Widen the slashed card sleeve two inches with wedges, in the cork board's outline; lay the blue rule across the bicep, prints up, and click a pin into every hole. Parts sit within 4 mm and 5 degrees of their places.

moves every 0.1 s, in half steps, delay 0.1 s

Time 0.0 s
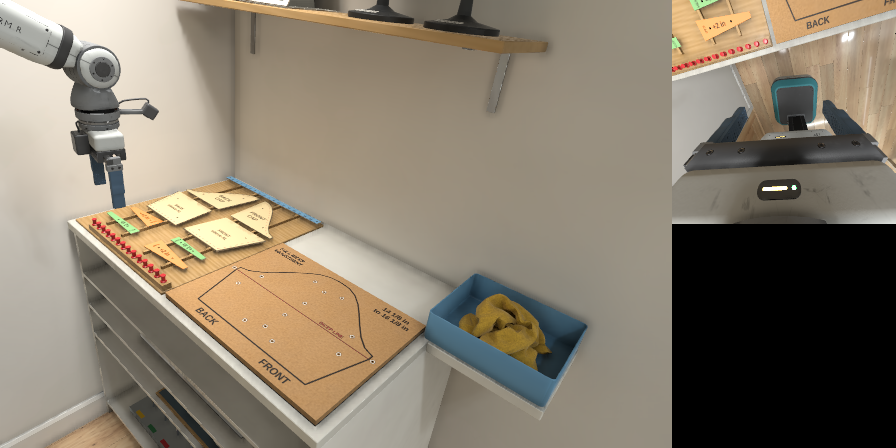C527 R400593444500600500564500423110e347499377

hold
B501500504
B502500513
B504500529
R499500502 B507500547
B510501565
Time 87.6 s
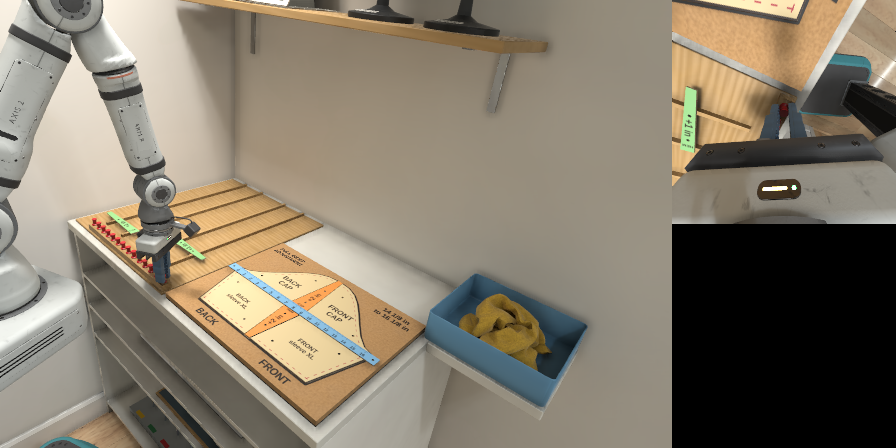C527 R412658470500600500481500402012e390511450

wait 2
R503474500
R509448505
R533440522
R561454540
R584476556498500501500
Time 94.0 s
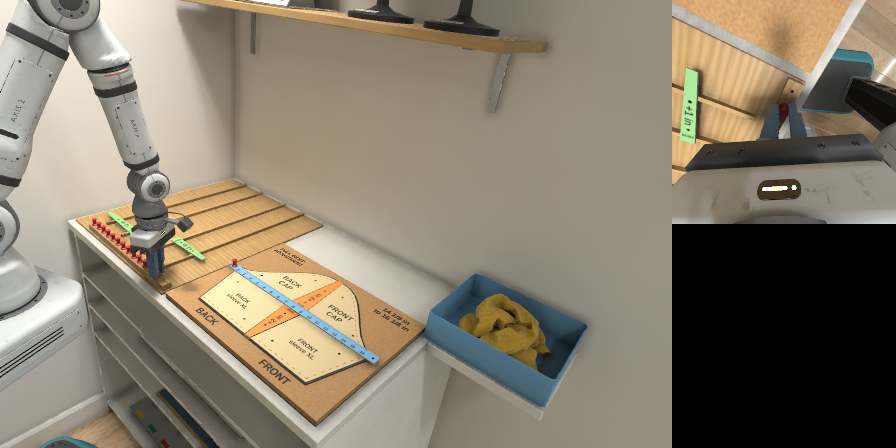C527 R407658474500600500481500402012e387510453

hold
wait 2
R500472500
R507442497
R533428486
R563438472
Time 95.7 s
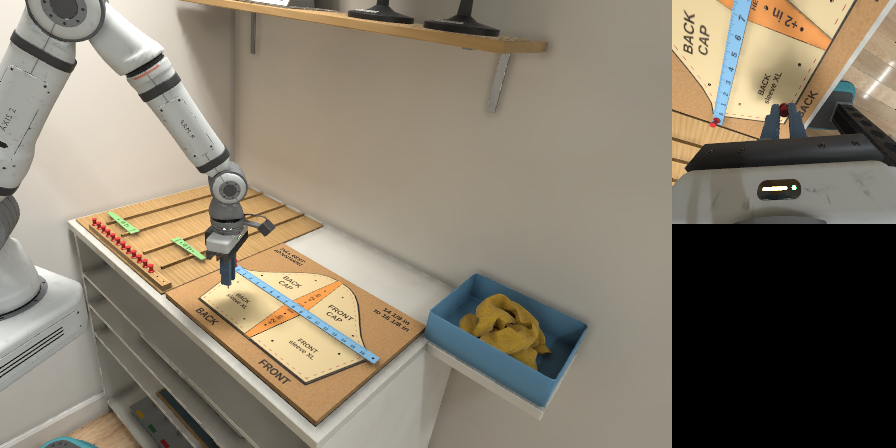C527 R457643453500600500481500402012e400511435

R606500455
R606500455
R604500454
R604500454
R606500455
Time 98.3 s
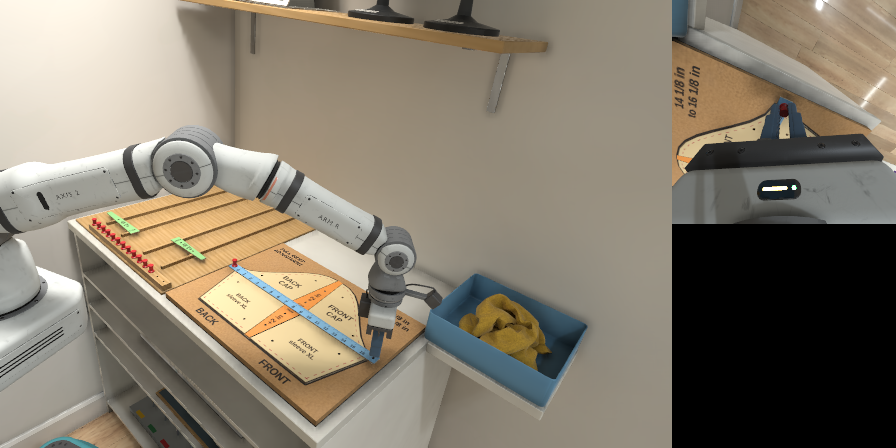C527 R535654420500600500481500402012e447563419

R500534500
R500536500
R500530500
hold
hold
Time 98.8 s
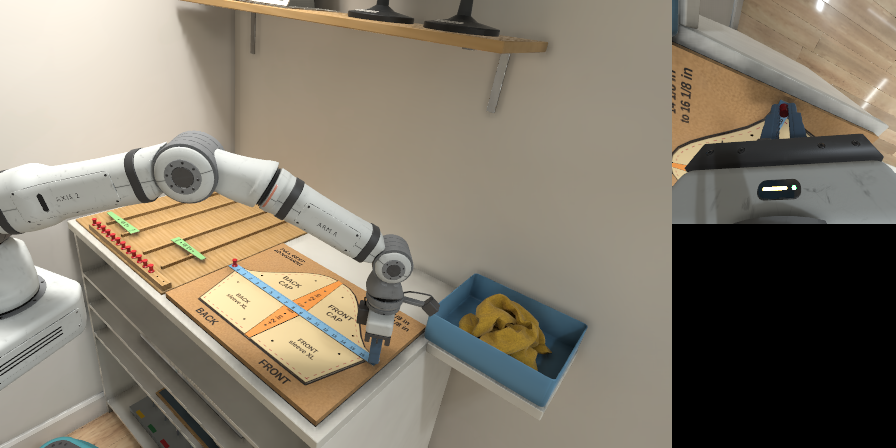C527 R535658420501600500481501402012e448565419

R500512500
R500500500500500503512
R501498502
hold
hold
R497494500
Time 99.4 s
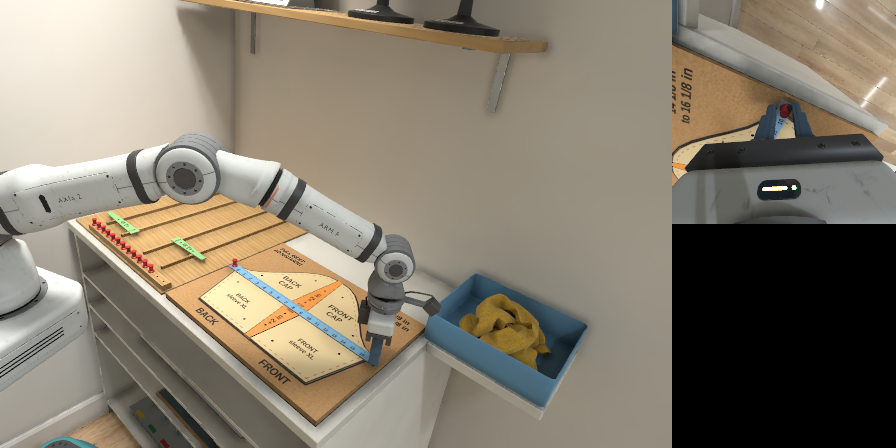C527 R535658421500600500481500402024e448565419

R491472502
R479450509
R448452524
R415474538
R396490546
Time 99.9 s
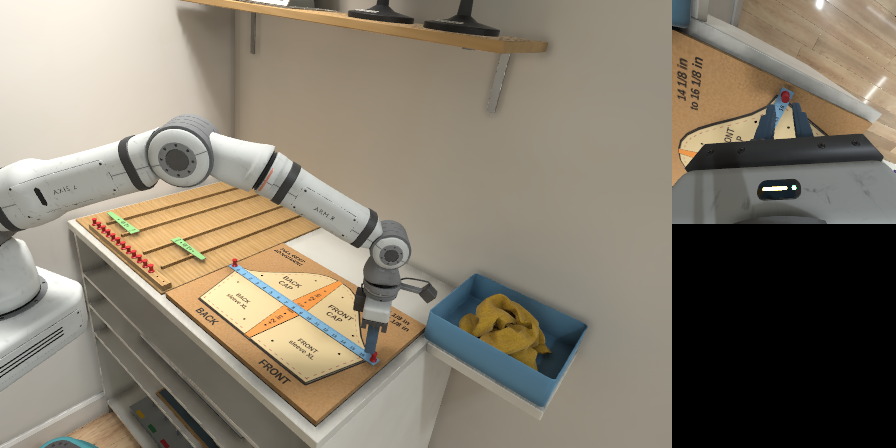C527 R530651423500600500481500402024e444556420

R393496546
R394498547
R394500547
R393500549
R391500547
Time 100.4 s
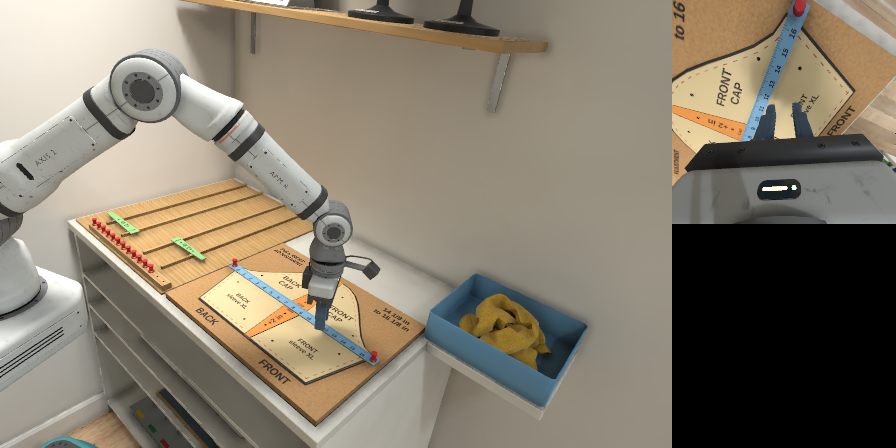C527 R504650434500600500481500402024e430534426

R393498546
R394498547
R394500547
R394500547
R394500547
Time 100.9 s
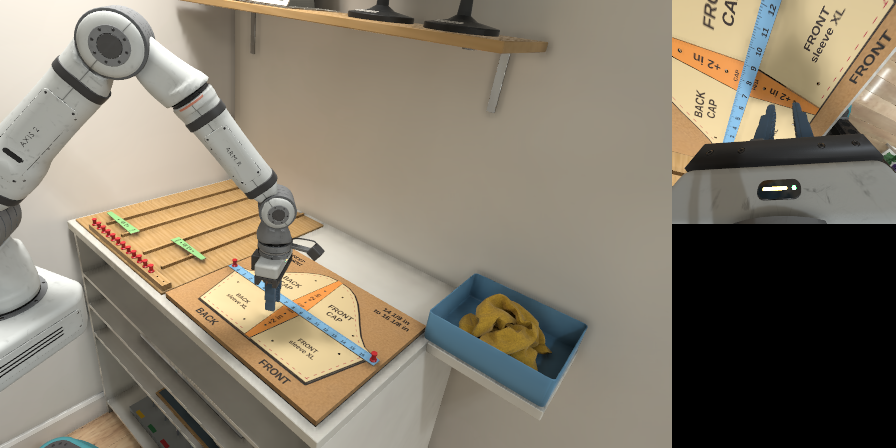C527 R477650446500600500481500402024e416522432

R394500547
R394500547
R394500547
R396500546
R396500546
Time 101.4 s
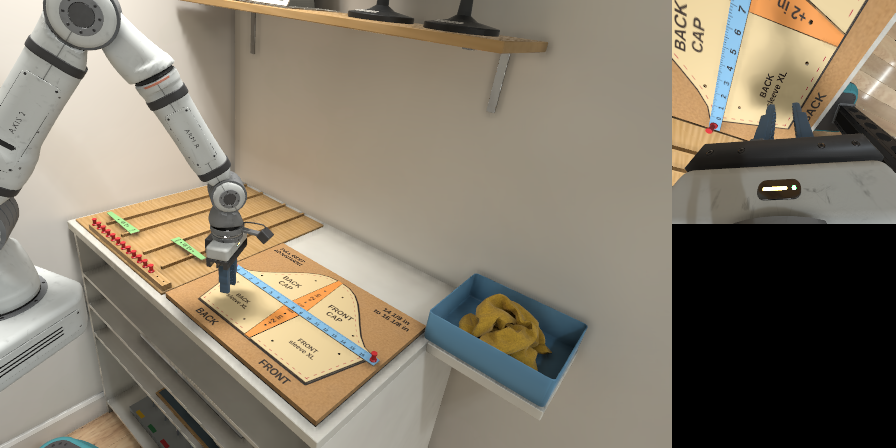C527 R450650458500600500481500402024e403513438

R394500547
R394498547
R394498547
R394500547
R394502547
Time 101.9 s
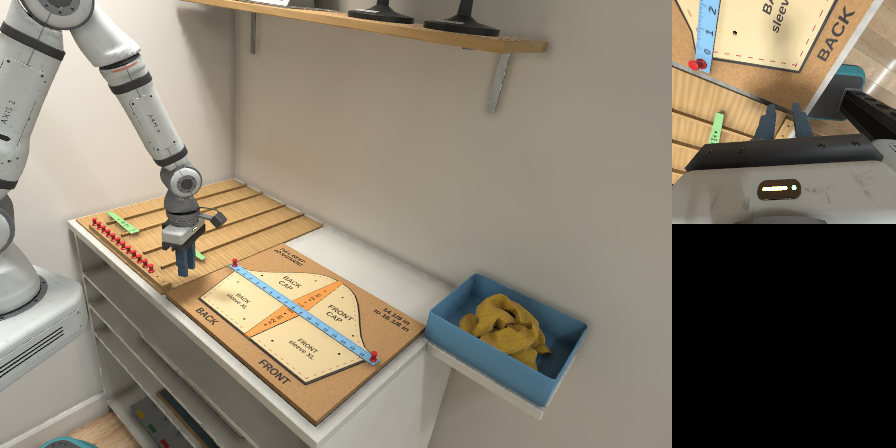C527 R424650469500600500481500402024e389508444

R399504546
R417510537
R439514526
R469512515
R488506507
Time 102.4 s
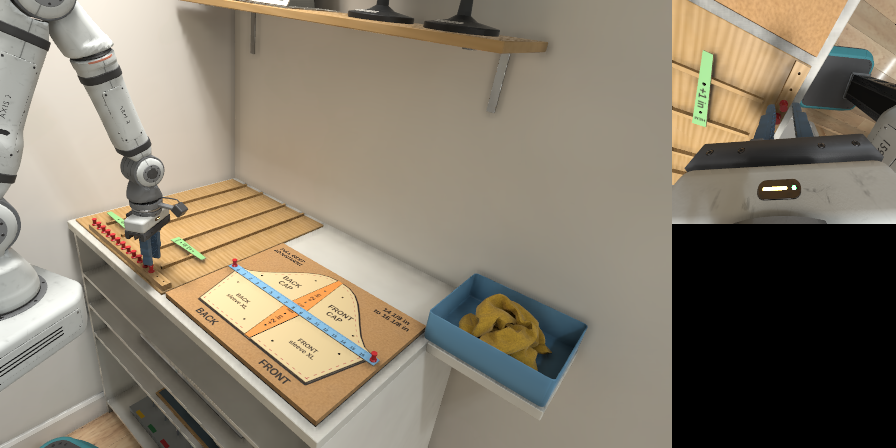C527 R402651479500600500481500402024e379507450

hold
hold
hold
R503510497
R505522496
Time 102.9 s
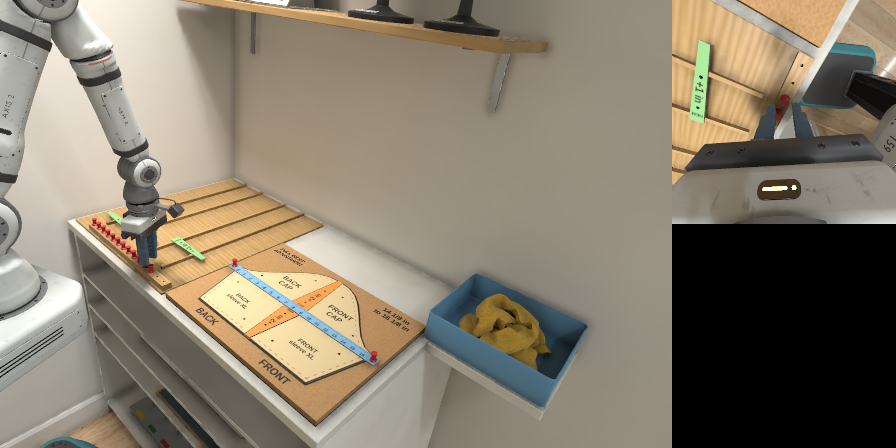C527 R400652480500600500481500402024e379507451

R506528495
R506524498
R503514497
R502506499
hold
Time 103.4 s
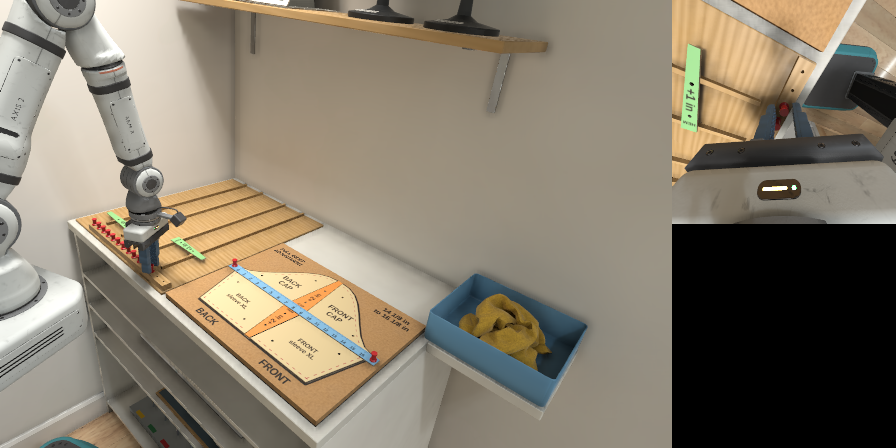C527 R401657479500600500481500402024e383510456

R500500500500500500476
hold
hold
hold
hold
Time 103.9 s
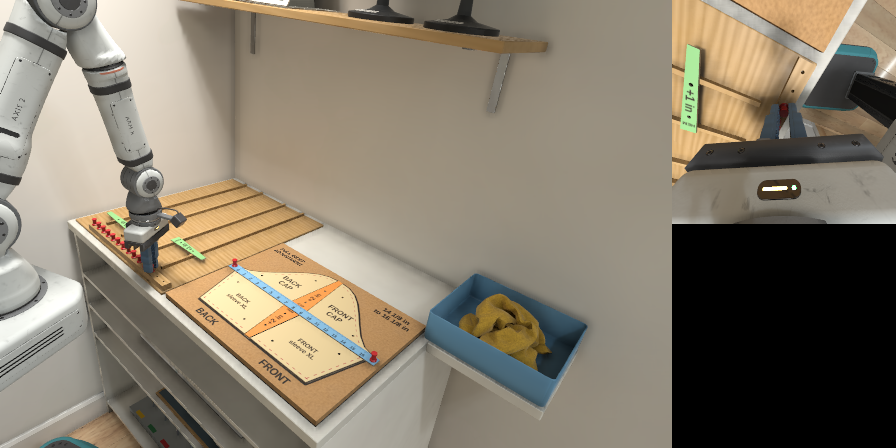C527 R401658479500600500481500402012e384511456

hold
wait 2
R503470497
R513444494
R546438483
R581458473
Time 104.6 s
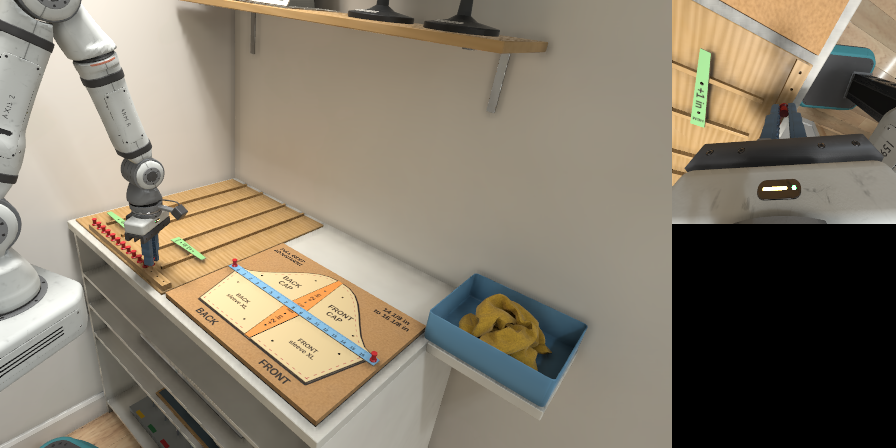C527 R403651478500600500481500402012e380507451

R604480467
R609492463499500498500
R611500462
R612500463
R612502463
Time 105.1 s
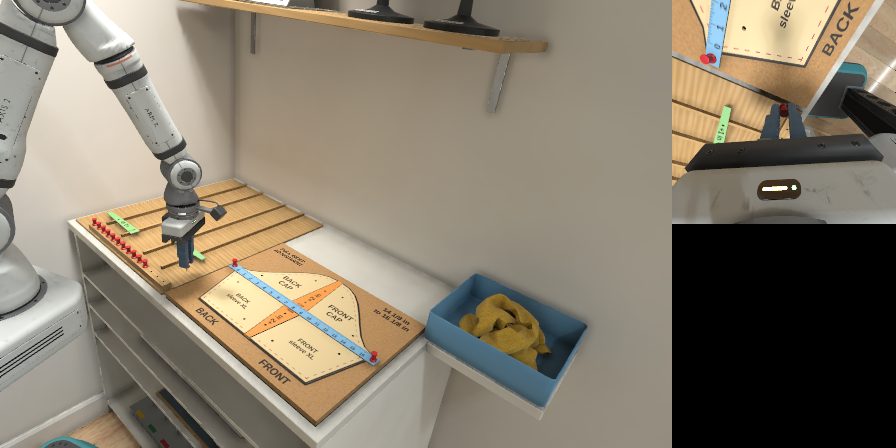C527 R429647470500600500481500402012e388508443

R612500463
R611502462
R611502462
R611502462
R612500463
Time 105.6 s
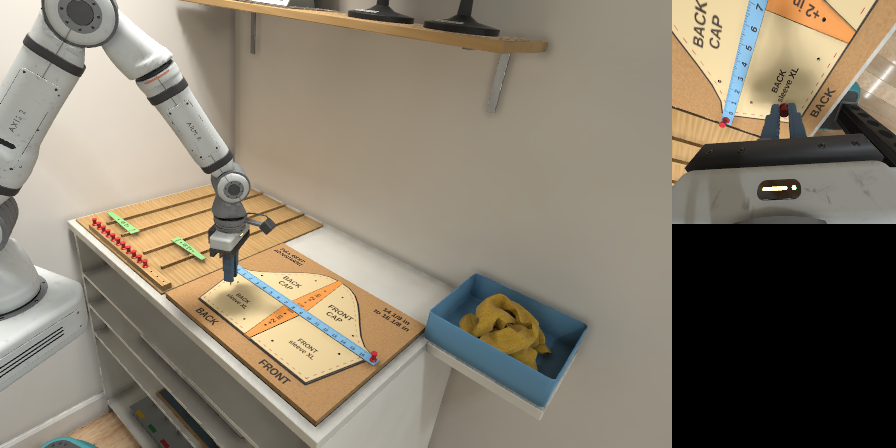C527 R456647461500600500481500402012e402513439

R612500463
R609500463
R609500463
R609500463
R610500465
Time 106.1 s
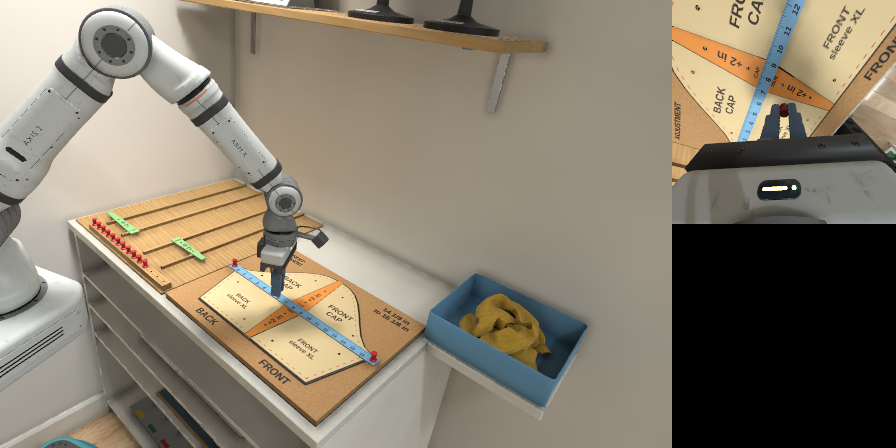C527 R484647451500600500481500402012e417523435

R609500463
R609500463
R609502463
R607506464
R600512468
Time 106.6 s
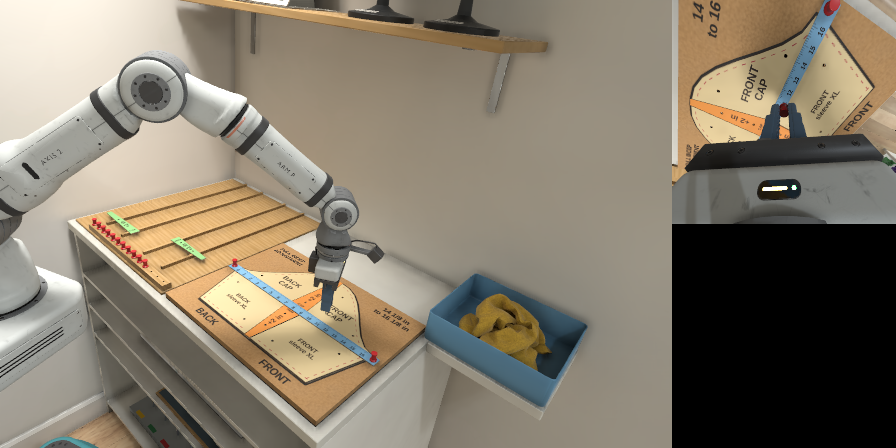C527 R511647442500600500481500402012e432537430

R572526475
R541538487
R516530495
hold
hold
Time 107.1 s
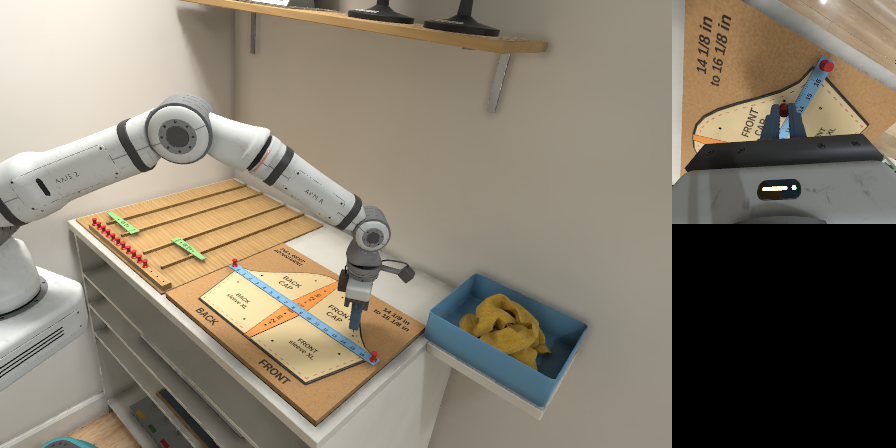C527 R525653438500600500481500402012e442552428

hold
hold
R500512500
R500522500
R500530500
R500530500
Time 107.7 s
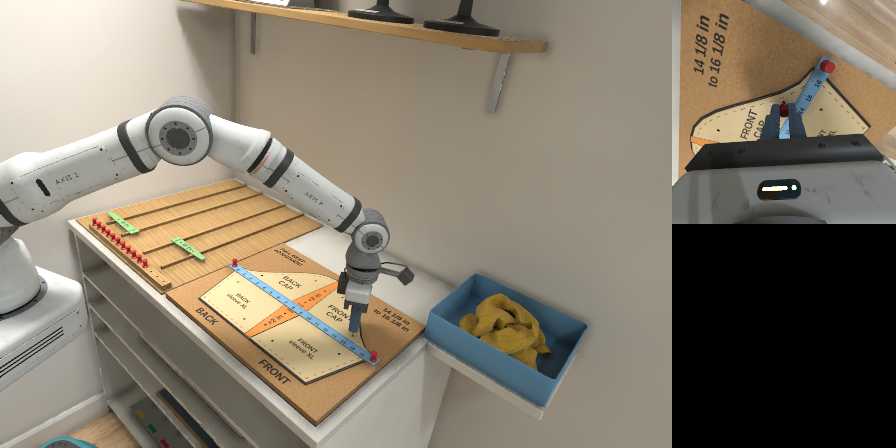C527 R525655438500600500481500402012e443553428

R498532501
R500538500
R498534501
R497530500
hold
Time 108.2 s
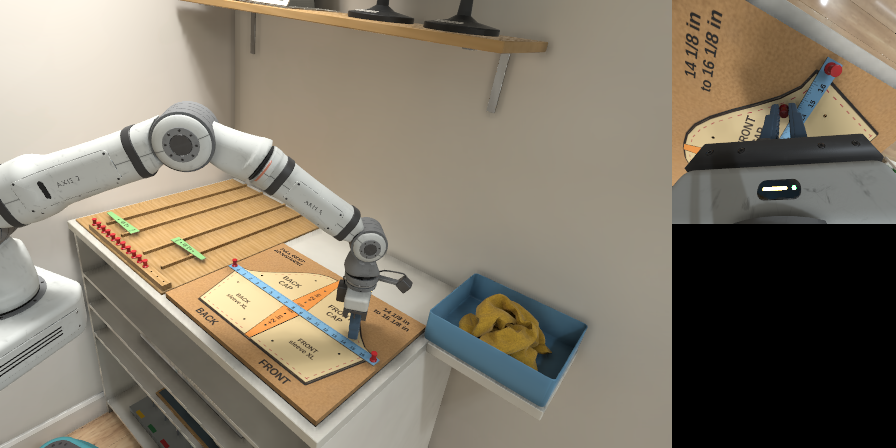C527 R525659438501600500481500402012e444556428

hold
R500510500
R500500500500500503512
R500498500
hold
hold
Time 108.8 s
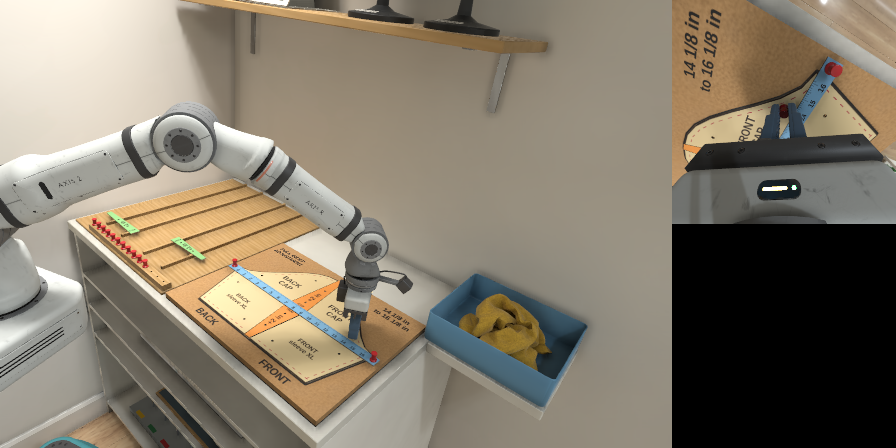C527 R525659438500600500481500402014e444556428

hold
hold
R498494501
R494470502
R482446507
R448446519
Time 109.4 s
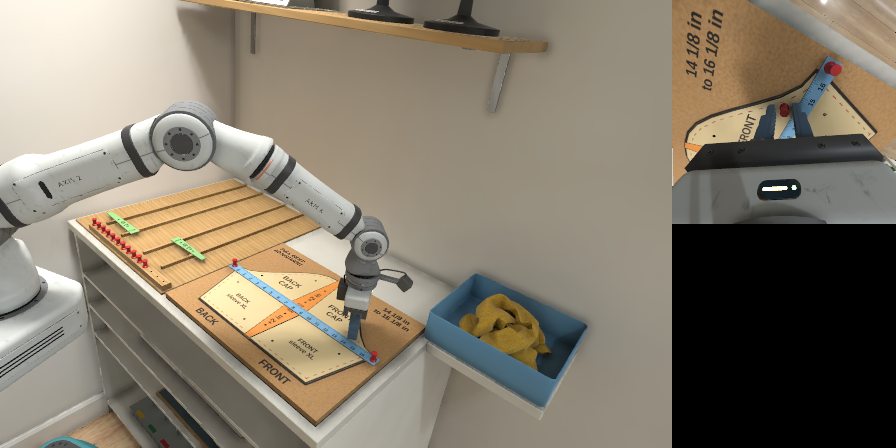C527 R524657438500600500481500402024e443554428

R413468532
R391486540
R386494541
R388498540
R388500540
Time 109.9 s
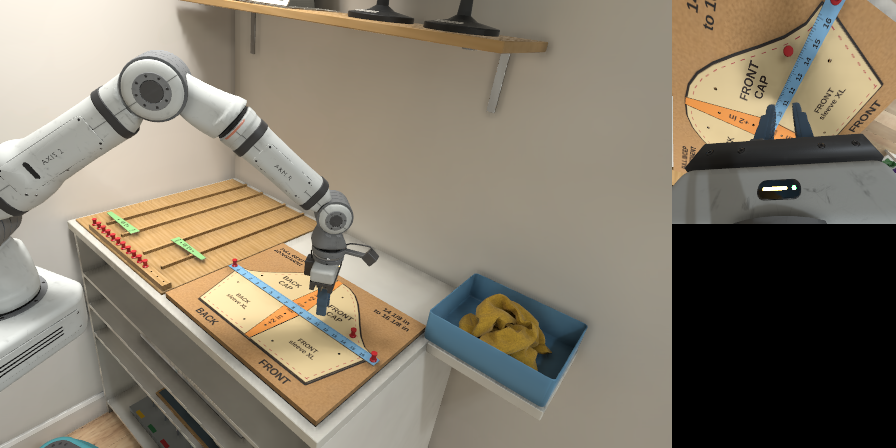C527 R504650445501600500481500402024e430535432

R388500540
R388500540
R389500541
R389500541
R389500541
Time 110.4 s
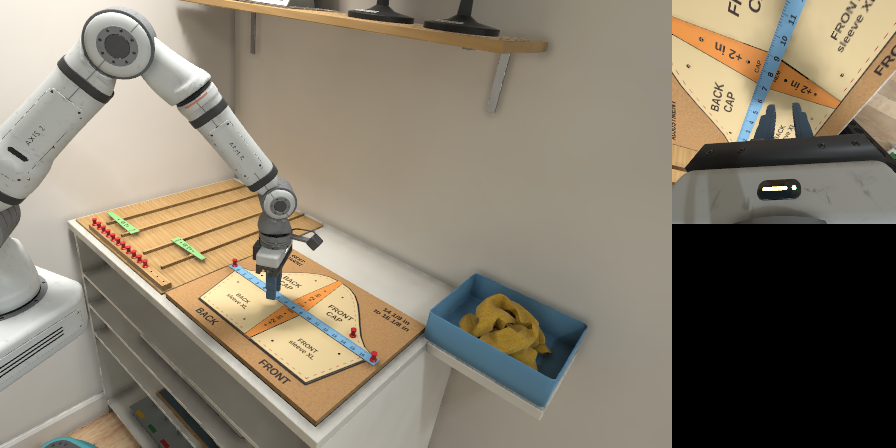C527 R476650455501600500481500402024e416522437

R388500540
R388500540
R391498540
R391498540
R389500541
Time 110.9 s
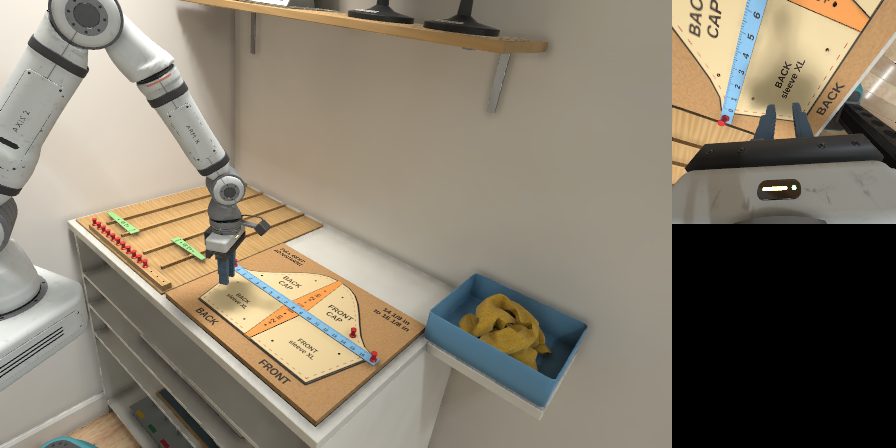C527 R448650465501600500481500402024e401514442

R388500540
R389500541
R389498541
R389500541
R388500540
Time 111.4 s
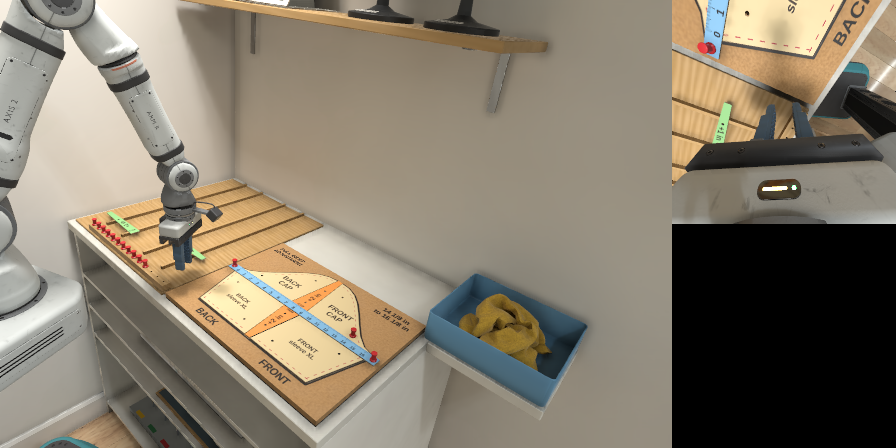C527 R420650475501600500481500402024e387509447

R392504539
R411510533
R435516525
R466512515
hold
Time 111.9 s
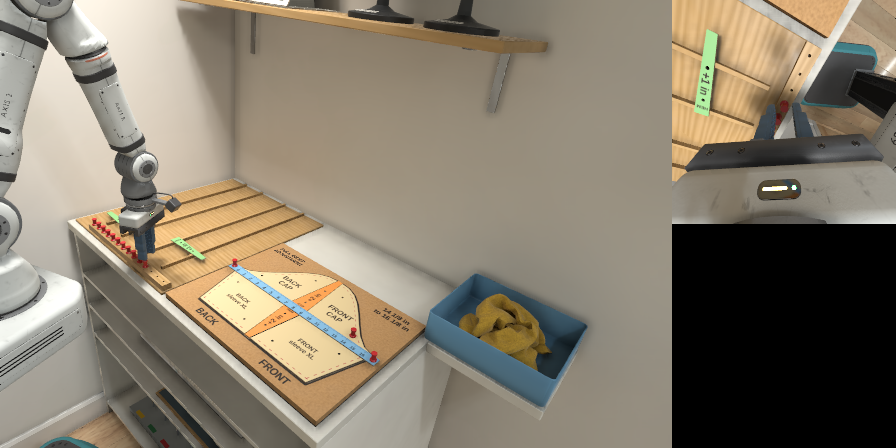C527 R396651484501600500481500402024e376507453

hold
hold
hold
R502512499
R505522496
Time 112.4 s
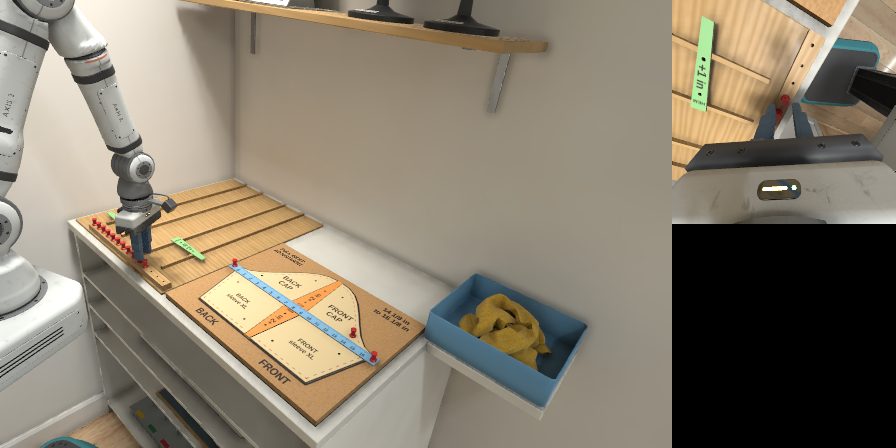C527 R395652484500600500481500402024e376507454

R506528495
R506524495
R502516496
hold
hold
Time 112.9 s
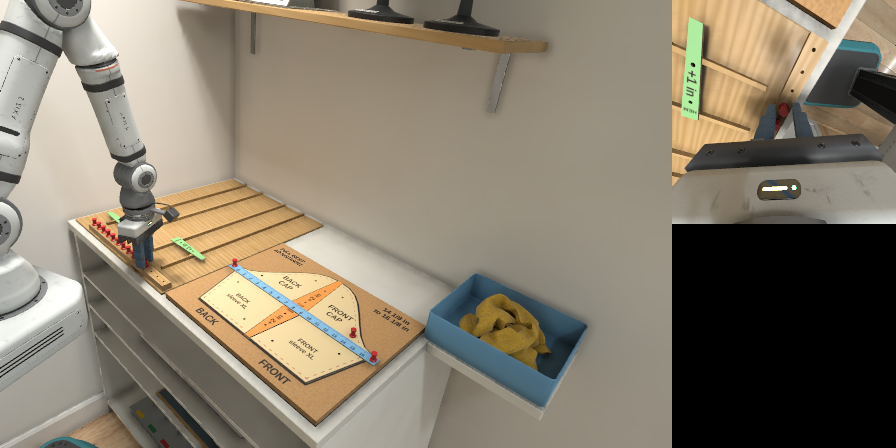C527 R396658483500600500481500402024e380511459

R500498500500500500476
hold
hold
hold
hold
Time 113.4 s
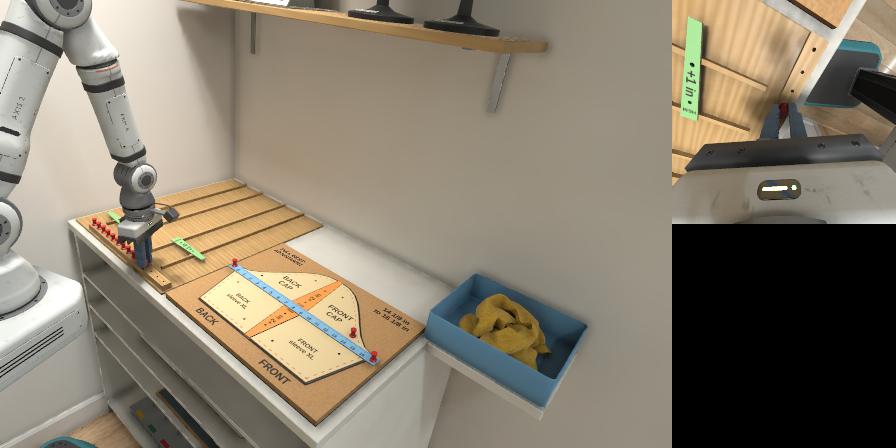C527 R396658483500600500481500402012e380511459

hold
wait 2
R506470498
R515442493
R545438476
R578458460
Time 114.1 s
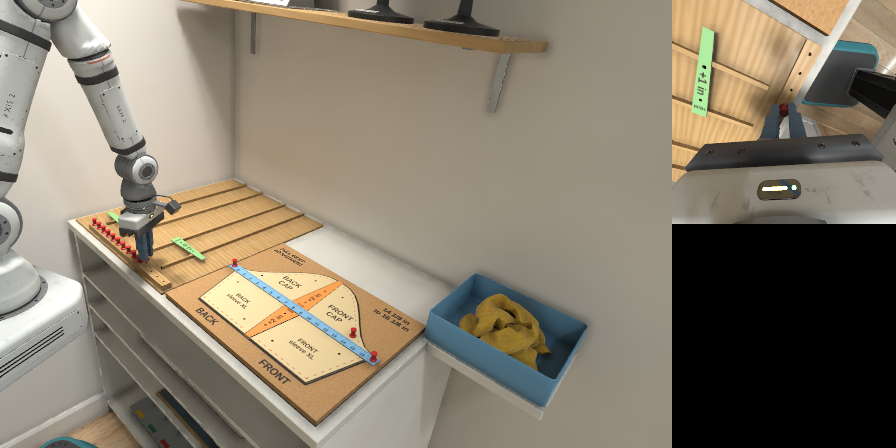C527 R398650482500600500481500402012e377507453

R605482451
R609494447
R607500444
R608500446
R611502446
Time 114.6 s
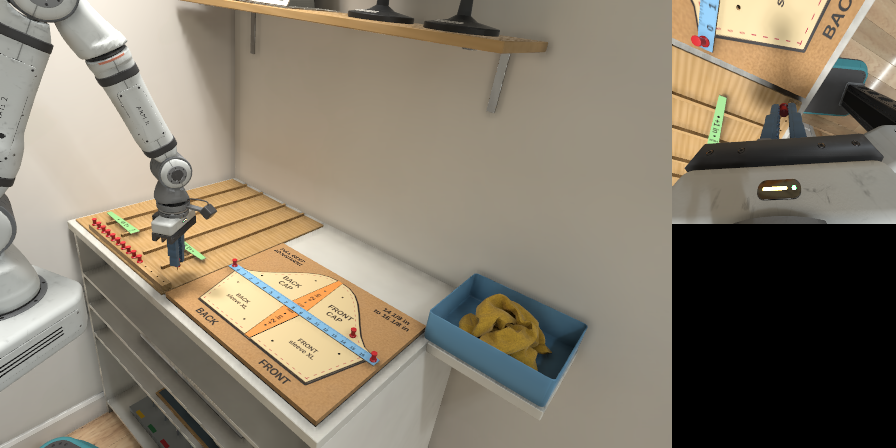C527 R423646470499600500481500402012e385507443

R611502446
R608502446
R608500446
R608500446
R610502445
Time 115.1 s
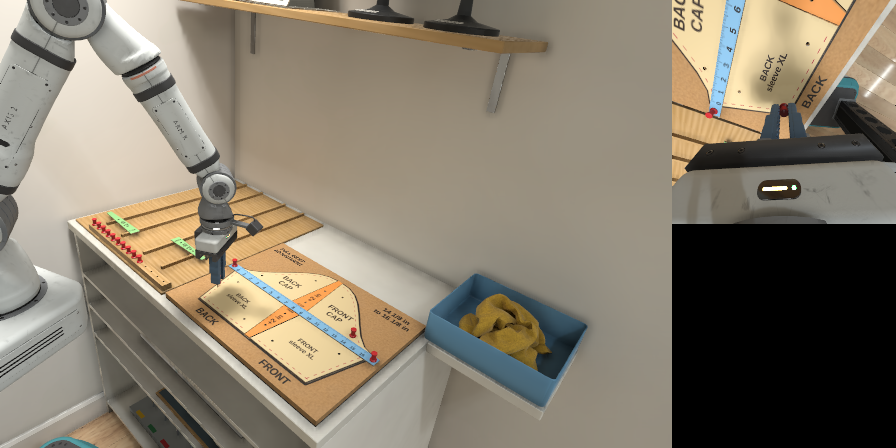C527 R450646457500600500481500402012e399511437

R609502447
R609500447
R608500449
R608500446
R608502446
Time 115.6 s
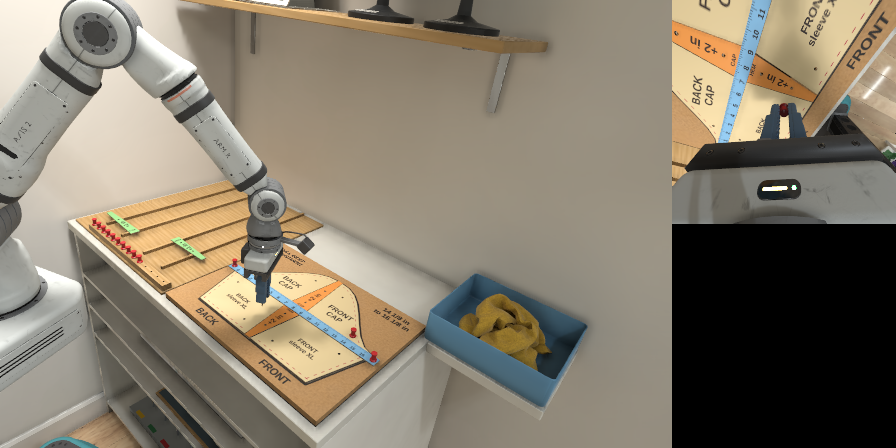C527 R477647444500600500481500402012e413519431

R608500446
R606500447
R606500447
R605506448
R597512452
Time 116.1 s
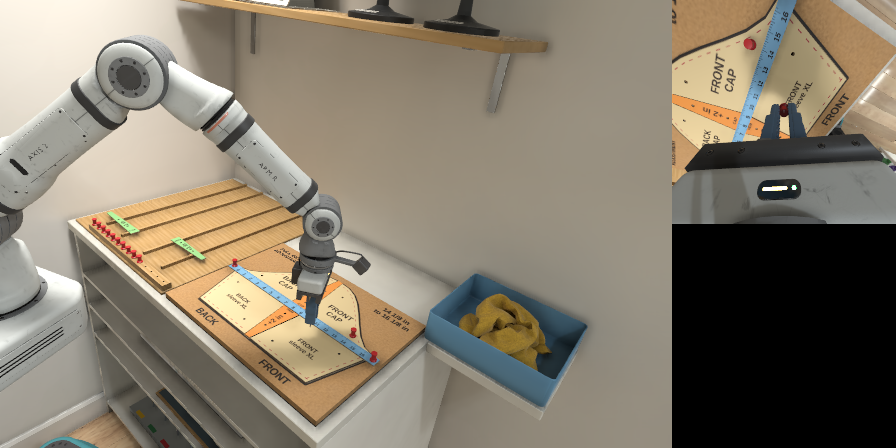C527 R504647430499600500481500402012e428532425

R572526465
R542536479
R516530492
hold
hold
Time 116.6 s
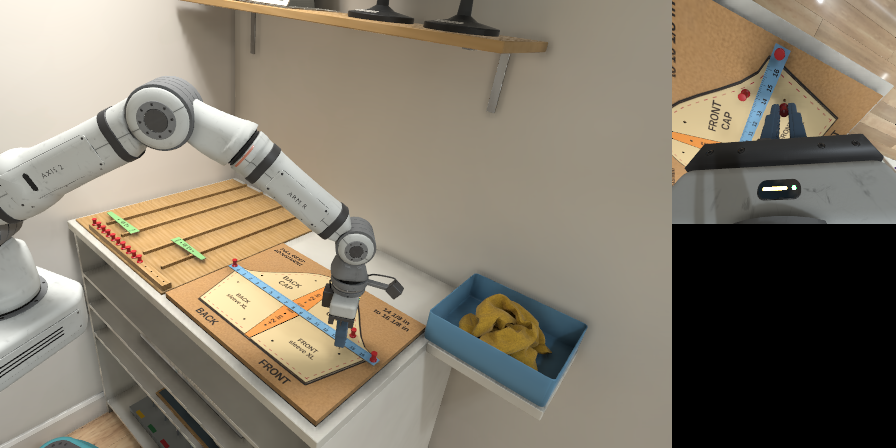C527 R517653424500600500481500402012e438545421

hold
hold
R500508500498500494500
R502518499497500490500
R501526502498500491500
R500530500
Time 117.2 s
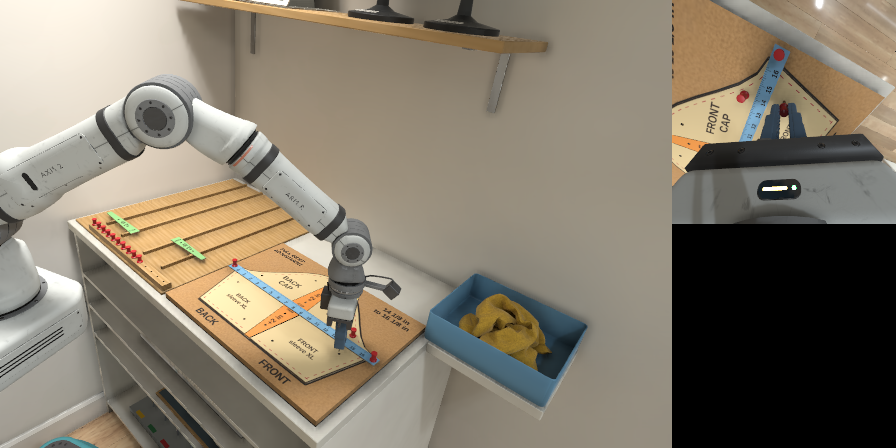C527 R517654424504600499481500402012e438544421

R500534500
R500536500
R500532500
hold
hold
